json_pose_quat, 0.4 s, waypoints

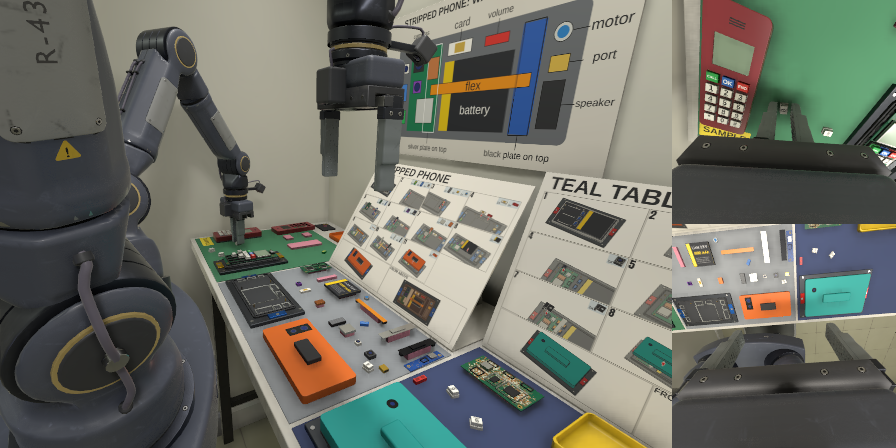R 339 -165 295, 0 0 -100, 0 -100 0, 110. L 346 464 19, 0 0 -100, 26 -97 0, 18. Base. Camera 114 -512 348, 48 83 -28, 87 -50 3
{"right": {"position": [0.339, -0.165, 0.295], "rotation": [0.000, 1.000, 0.000, -0.001], "gripper": 0.110}, "left": {"position": [0.346, 0.464, 0.019], "rotation": [0.001, 0.991, 0.131, -0.001], "gripper": 0.018}, "base": [0.000, 0.000, 0.000]}

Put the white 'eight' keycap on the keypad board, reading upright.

{"right": {"rotation": [0.000, 1.000, 0.000, 0.000]}, "left": {"position": [0.345, 0.464, 0.019], "gripper": 0.008}, "base": [0.000, 0.000, -0.001]}
